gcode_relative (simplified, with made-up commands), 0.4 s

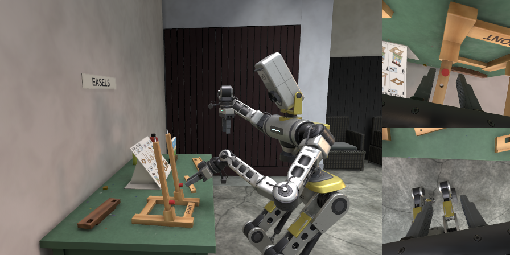R 310 -168 985, 0 0 -100, 0 -100 0, 50. L 555 35 790, 77 -29 -57, 34 94 -1, 38. Base. Camera 750 1114 1198, -19 -97 -14, -98 19 -1

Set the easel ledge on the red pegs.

T2 G91 G1 X1.3 Y-14.6 Z44.1 A2.7 B11.8 C-0.9 S83.9
